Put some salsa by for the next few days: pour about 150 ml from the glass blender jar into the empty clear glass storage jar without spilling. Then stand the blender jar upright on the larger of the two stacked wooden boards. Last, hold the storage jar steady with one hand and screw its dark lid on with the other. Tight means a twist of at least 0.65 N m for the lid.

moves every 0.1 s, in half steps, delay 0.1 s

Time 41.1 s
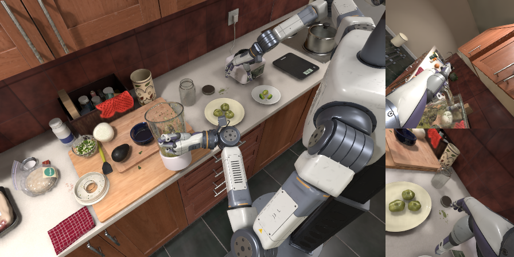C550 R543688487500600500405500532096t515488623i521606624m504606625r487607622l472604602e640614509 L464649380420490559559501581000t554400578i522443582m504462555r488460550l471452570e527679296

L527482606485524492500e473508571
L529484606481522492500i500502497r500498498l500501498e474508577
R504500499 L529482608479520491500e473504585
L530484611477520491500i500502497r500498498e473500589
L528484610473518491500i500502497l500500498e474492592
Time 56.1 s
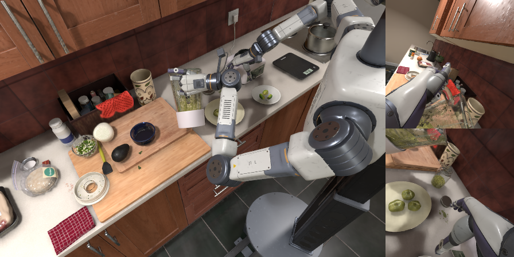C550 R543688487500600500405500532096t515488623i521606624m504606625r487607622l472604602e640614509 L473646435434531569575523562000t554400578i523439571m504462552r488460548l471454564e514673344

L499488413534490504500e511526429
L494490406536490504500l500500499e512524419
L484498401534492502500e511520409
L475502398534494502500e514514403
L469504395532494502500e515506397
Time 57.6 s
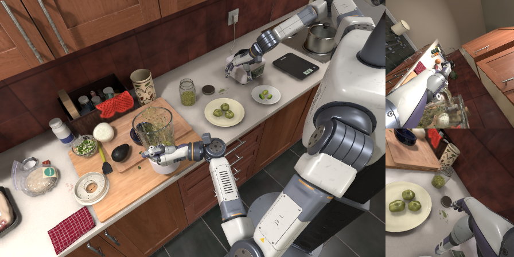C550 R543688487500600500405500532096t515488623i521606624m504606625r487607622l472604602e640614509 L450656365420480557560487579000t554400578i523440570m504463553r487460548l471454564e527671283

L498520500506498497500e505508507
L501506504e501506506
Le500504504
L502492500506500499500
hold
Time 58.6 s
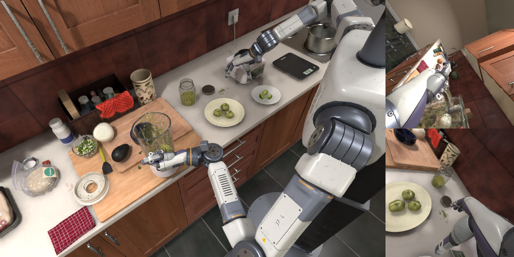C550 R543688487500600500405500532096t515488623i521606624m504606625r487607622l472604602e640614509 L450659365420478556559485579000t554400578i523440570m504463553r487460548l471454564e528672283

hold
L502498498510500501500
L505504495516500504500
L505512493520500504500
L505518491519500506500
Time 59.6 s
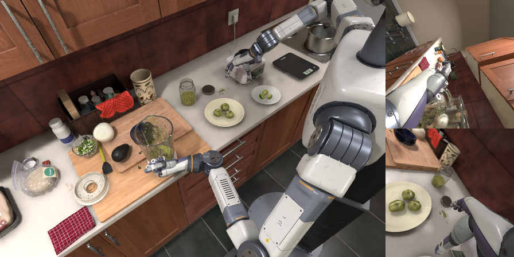C550 R543688487500600500405500532096t515488623i521606624m504606625r487607622l472604602e640614509 L450666363422467553561480577000t554400578i523440570m504463553r487460548l471454564e532675284

L502500502i500501497
hold
hold
hold
hold
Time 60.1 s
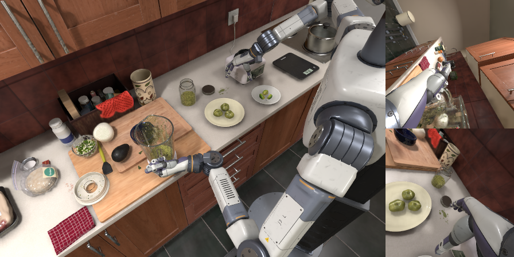C550 R543688487500600500405500532096t515488623i521606624m504606625r487607622l472604602e640614509 L451666364422467553560479577000t554400578i523440570m504463553r487460548l471454564e531675284

hold
L500494500506500499500
hold
hold
hold
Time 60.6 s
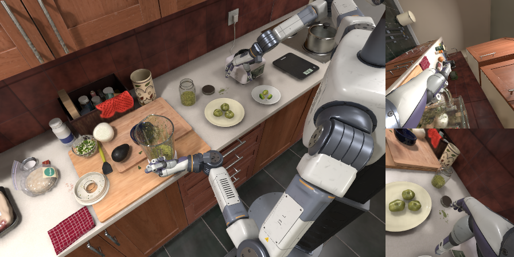C550 R543688487500600500405500532096t515488623i521606624m504606625r487607622l472604602e640614509 L450666364422467552560479577000t554400578i523440570m504463553r487460548l471454564e531675284

L502494500506500499500
hold
hold
hold
L502498500500500500500m501496496r500499499
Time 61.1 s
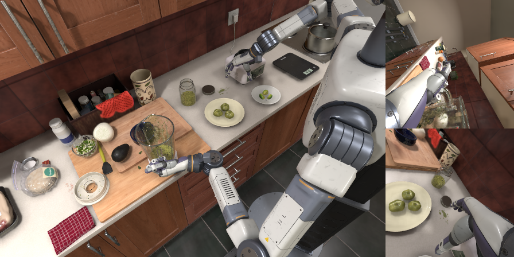C550 R543688487500600500405500532096t515488623i521606624m504606625r487607622l472604602e640614509 L450666364422467552560478577000t554400578i523440570m504463553r487460548l471454564e532675284

Lt503502501i500502507m501498513r501502514l500500505
Lt507503501i499493525m501488538r501494538l499492518
Lt509504502i500485531m501460555r500466554l498482524
Lt507503501i500484527m502446544r499458542l498481518
Li501485511m500466518r498470516l498485509
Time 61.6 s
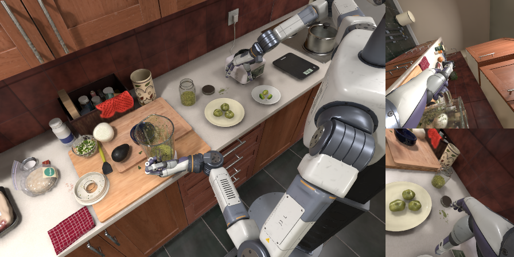C550 R543688487500600500405500532096t515488623i521606624m504606625r487607622l472604602e640614509 L451665363422466552561479577000t563404580i523427601m505431607r488435602l469439588e531675284

Lm500486504r499487504l499489504
Lm500497501l498489503
L500504498
L501508490r500499500l499498501
L507512479498500502500l501505499
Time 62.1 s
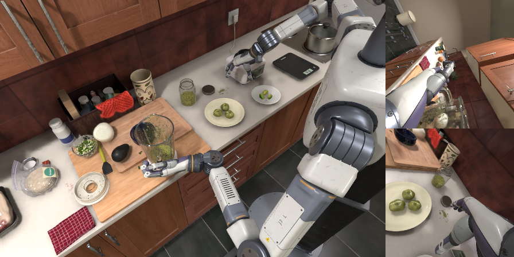C550 R543688487500600500405500532096t515488623i521606624m504606625r487607622l472604602e640614509 L451666363422467552560478577000t564404580i523419604m505416611r487422606l467425593e532675284

L513512463l501506498
L520508450l501505498
L532490440
L542470435l500501500
L546448437e509432429
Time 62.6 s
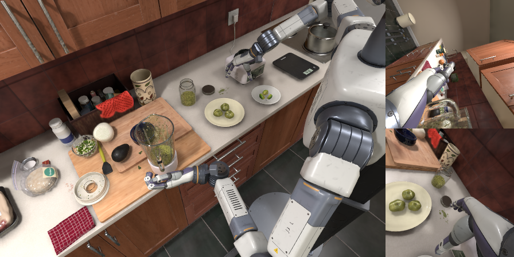C550 R543688487500600500405500532096t515488623i521606624m504606625r487607622l472604602e640614509 L457665350422467553561479577000t564404580i523419604m505416611r487422606l468431591e536667271

L545434445e500424436
L536432458
L526440467
L517456478
L512472485
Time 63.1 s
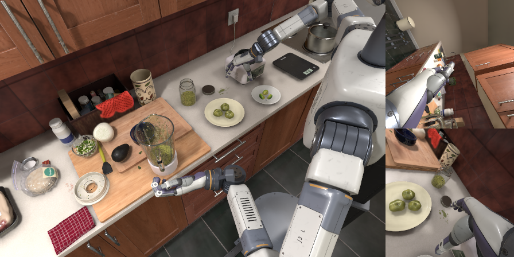C550 R543688487500600500405500532096t515488623i521606624m504606625r487607622l472604602e640614509 L466650340422467553561479577000t564404580i523419604m505416611r487422606l468431591e536650258

L505488495
hold
hold
hold
hold
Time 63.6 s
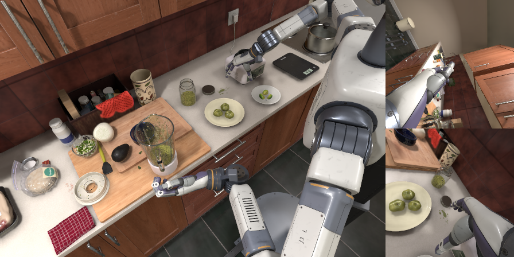C550 R543688487500600500405500532096t515488623i521606624m504606625r487607622l472604602e640614509 L466649339422467553561479577000t564404580i523419604m505416611r487422606l468431591e536648258

hold
L498500500
L498502502
L498502502
hold
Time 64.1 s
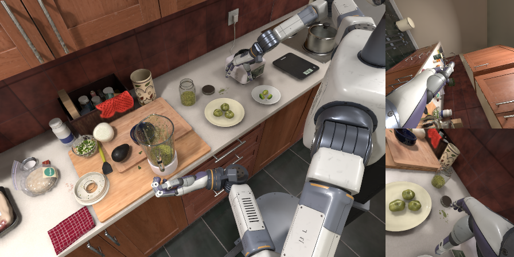C550 R543688487500600500405500532096t515488623i521606624m504606625r487607622l472604602e640614509 L466649339422466553561479577000t564404580i523419604m505416611r487422606l468431591e536649258

hold
Li500500501
Lt509511507i500497508m500499502
Lt511539525i499489517m499496505r500497504l501498504
Lt493569540i499478517m499486511r500486512l502488512
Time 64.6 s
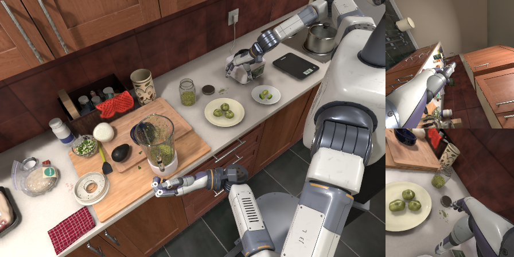C550 R543688487500600500405500532096t515488623i521606624m504606625r487607622l472604602e640614509 L466649339422466553561479577000t573418590i523414615m505414614r487421607l468431592e536649258

Lt454587535i498480509m499484510r501477514l503475513
Lt446566520i499490502m500485507r501479509l503470506
Lt458540502i499498500m500491503r501490503
Lt481518496r500496501l502493499
Lt492508497r500497500
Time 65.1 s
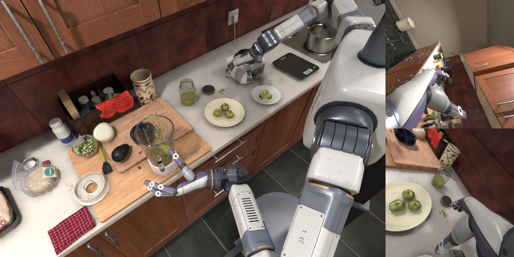C550 R543688487500600500405500532096t515488623i521606624m504606625r487607622l472604602e640614509 L466649339422466553561479577096t519509624i521394624m504393625r488395621l471397603e536649258

Ll501500500
Lt498501500r500499500l500498499
Rr500498500
Ri501500500m501500500r500475500l501490505
Ri502500500m502500500r501445484l504460505
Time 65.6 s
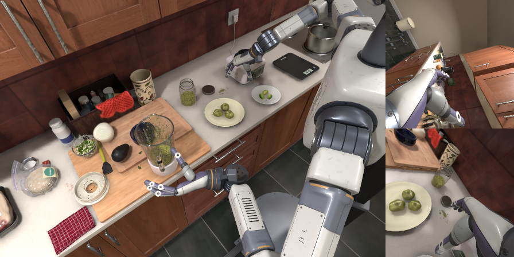C550 R543688487500600500405500532096t515488623i521606624m504606625r487599622l472602604e640614509 L466649339422466553561479577096t515512623i521394624m504393625r488393621l472395602e536649258

Ri502500500r502442458l507438483
Rr502464448l506450456
Rr501489464l503478457
Rr501499485l500499478
Rl500500494
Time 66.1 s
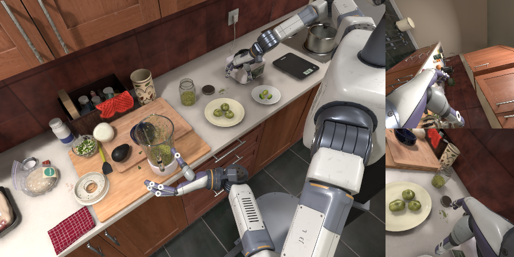C550 R543688487500600500405500532096t515488623i523606624m506606625r490540568l479539564e640614509 L466649339422466553561479577096t515512623i521394624m504393625r488393621l472395602e536649258

Ri500497501r500500498l500501496 L502498502
Rt500512503i500491503m500494501r500500498 L506496513498502500500
Rt500504501i500497501m500496500r500500499 L513492528496506500500
Rt500516504i500492502m500491501r500500499l501500498 L524484551492510499500
Rt500497499i500502499m500500499r500500501l501500499 L533478575490514499500
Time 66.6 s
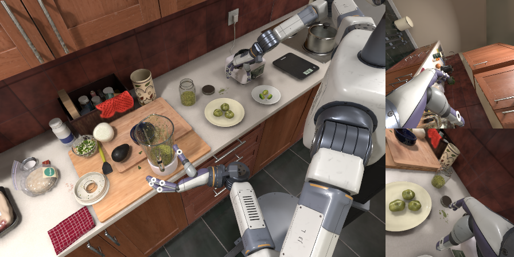C550 R543688487500600500405500532088t515496625i523598627m506601626r490540565l479539560e640614509 L469647345424468556563481575096t515512623i521394624m504393625r488393621l472395602e536652260

L541474590488516497500
L544472596488518497500e485560557
Ri501506498 L546470601486518498500e480558566
L544470598486518500500e479558574
L544470598486520498500e480556582
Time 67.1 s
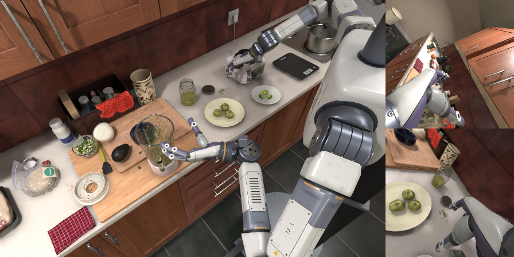C550 R543688487500600500405500532093t515492624i523598627m506602625r490540566l479539559e640614509 L480641369432477570573488567096t515512623i521394624m504393625r488393621l472395602e532668275

L544472600486520498500e477554590
L544470598486518498500e474546597
L542472600486518498500e473538603
R494502503500502500500 L539478604486520498500e475530606
R485504506 L535488605486522498500e477522602
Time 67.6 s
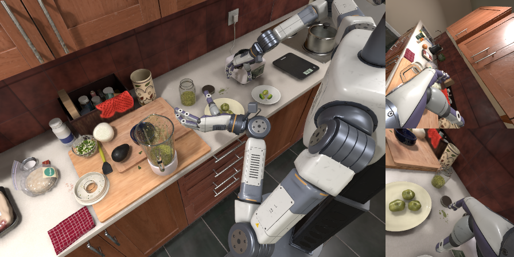C550 R543688487500600500405500532093t515492624i523598627m506602625r490540566l479539559e640614509 L492634396444487582583494555096t515512623i521394624m504393625r488393621l472395602e526679301

R470506510500504500500 L525504606484522498500e479512586
R460508513500506500500 L513522606484522498500e481502570
R452512516500508500500 L497544600484522496500
R449512518500508500500 L485560589484522496500
R447512520500508500500 L474574579484520498500
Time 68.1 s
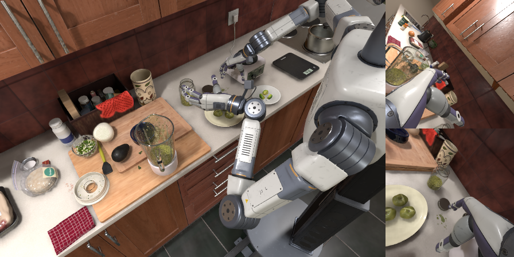C550 R533690491500600500407500537093t515492624i523598627m506602625r490540566l479539559e629615510 L495641422461500592592498539096t515512623i521394624m504393625r488393621l472395602e521681318

R449512520500510500500 L465582570486518498500
R449512518500510500500 L461586566488516497500
R447512518500508500500 L462586564488518497500
R447514520500508502500 L462588564488518497500
R449516520502508502500 L462590564486516496500e483488522
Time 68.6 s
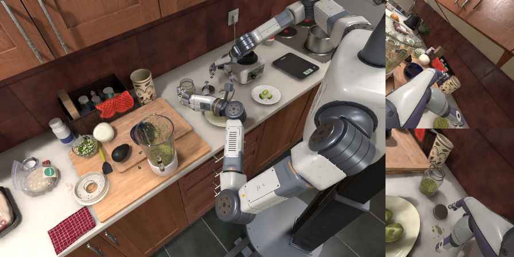C550 R520694496500600499410500544093t515492624i524598627m506602625r490540566l479539559e616617510 L487663440476511596597500524096t515512623i521394624m504393625r488393621l472395602e519679321

R451520520502508500500 L464590564486516498500
R453522518500506500500 L468588562488516499500
R457528519500506500500 L472590561488516497500
R464532518 L478586560488514497500
R472530513e469508492 L484574550490512497500
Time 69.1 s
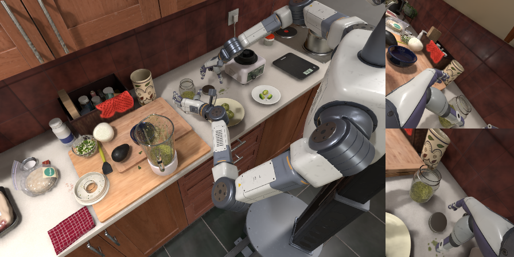C550 R508700501500600500413500549093t515492624i524598627m506602625r490540566l479539559e604620508 L480685457490521597599501511096t515512623i521394624m504393625r488393621l472395602e517677332

R481528510 L491562539492510499500
R489520507 L495542524494506499500
R496512503 L498524514496504500500
hold
L500504502
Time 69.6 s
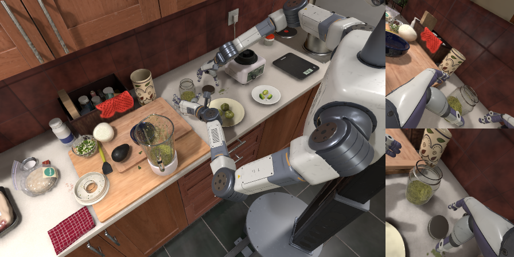C550 R505705502500600500413500549093t515492624i524598627m506602625r490540566l479539559e601622507 L479695464495526597600500505096t515512623i521394624m504393625r488393621l472395602e518678338

hold
R498500500500502500500
hold
hold
L500502500
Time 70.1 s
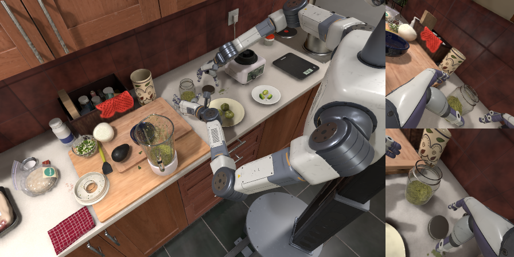C550 R505705502500600500413500550093t515492624i524598627m506602625r490540566l479539559e601622507 L479695464495526597600500505096t515512623i521394624m504393625r488393621l472395602e518677338

R502506500 L499504508
R502516500 L499506520
R500528500 L498510532
R500534502 L499516540
R500536502 L498520544
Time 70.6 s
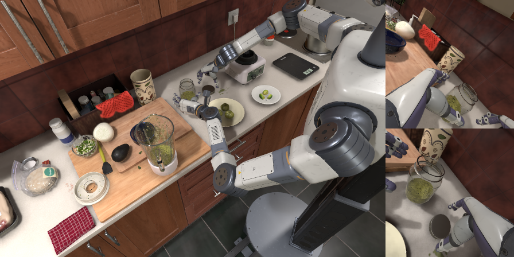C550 R505708502500600500413500550093t515492624i524598627m506602625r490540566l479539559e600623506 L479696468495526597600500505096t515512623i521394624m504393625r488393621l472395602e519677342

R502536502 L498520544
R500532500 L499520540
R500528500 L497518538
R500520500 L498516530
R500516500 L497512524
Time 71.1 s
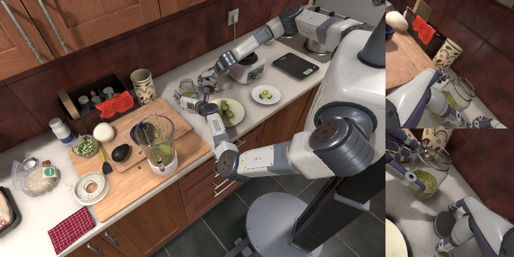C550 R505717502500600500413500550093t515492624i524598627m506602625r490540566l479539559e598628505 L478702479495526597600500505096t515512623i521394624m504393625r488393621l472395602e524676356

R500512500 L500508516e501486522
R500508500 L499504510e494484513
hold
L500502500
Ri500506498
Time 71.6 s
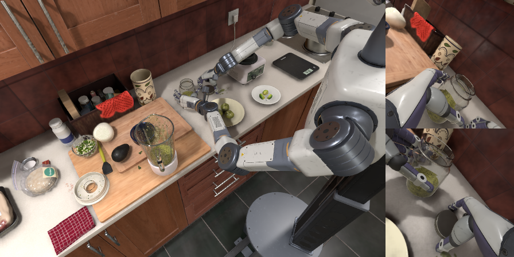C550 R505719502500600500413500550094t515492624i524598627m506602625r490540566l479539559e598629505 L478703482495526597600500505096t515512623i521394624m504393625r488393621l472395602e524674359

Rm501500501
Ri500507497
R500500500t500507501i500501499m500494501 Lt500495501i500509501m500505500r500505500l500503502
R500498500i500500499m500495500
Ri501500499 Lt500493501i500507501m500505500r500505500l500503502
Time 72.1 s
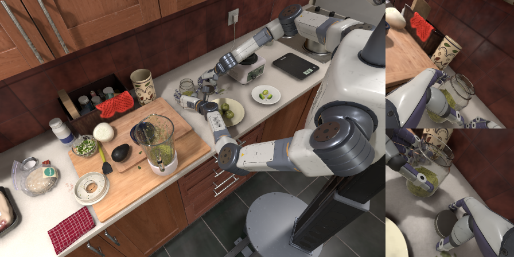C550 R505718502500600500413500550089t515496625i523598627m506600626r490540566l479539559e598629505 L478703482495526597600500505096t515509624i521400625m504396625r488396622l472397603e524674359

R500498500t500503500m500496500 Lt500493500i500506500m500505500r500505500l500504502
Rt500503499m500495500 Lt500494500m500505500r500505500
Ri500507498m500495500 Lt500495500i500505500m500505500r500505500l500503501
Rt500503500i500508498m500495500 Li500499500m500505500r500505500
Rt500506500m500495500 Lt500499500m500505500r500505500
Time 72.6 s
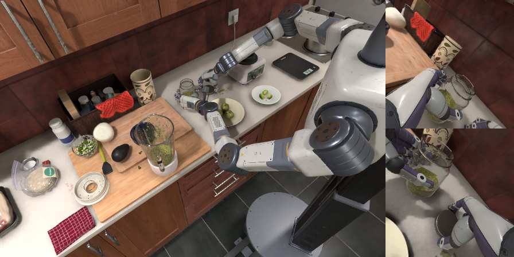C550 R505718502500600500413500550079t515502624i524599626m506592625r490540566l479539559e598629505 L478703482495526597600500505080t515501624i521407625m504405625r488405621l472403606e524674359

Rm500495500 Lm500505500r500505500l500510504
Rt500505500m500495500 Lm500505500r500505500l500515504
Rt499500500m500499500 Lt500489501i500506501m500502500r500501500l501505502
Rt500517499i500492502m500492499r500500498l500500499 Lt501470499i500515501m500505500r500503500
Rt502534495i499483503m500484497r500500497l500500497 Lt502454494i500522500m500510499r500505500
